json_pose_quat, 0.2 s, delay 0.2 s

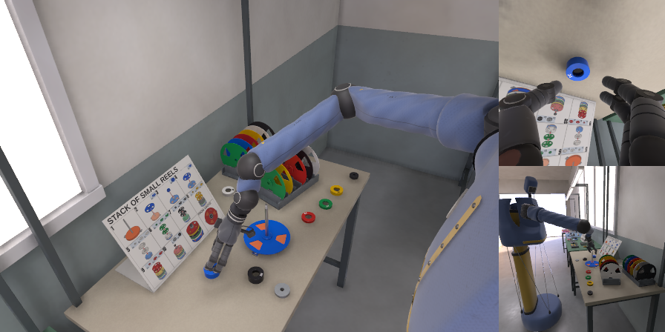R 772 2 85, 33 33 -88, -51 85 12, 70, tips 0 -47 177, 15 45 178, -15 45 178. Base. Camera 208 611 1040, 45 -68 -58, -85 -52 -4
{"arm": {"position": [0.772, 0.002, 0.085], "rotation": [0.208, -0.243, 0.940, 0.120], "gripper": 0.070, "thumb": [0.000, -0.047, 0.177], "index": [0.015, 0.045, 0.178], "middle": [-0.015, 0.045, 0.178]}, "base": [0.000, 0.000, 0.000]}

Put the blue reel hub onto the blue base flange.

{"arm": {"position": [0.776, 0.004, 0.085], "rotation": [0.206, -0.253, 0.938, 0.113], "thumb": [0.000, -0.048, 0.177]}, "base": [0.000, 0.000, 0.001]}
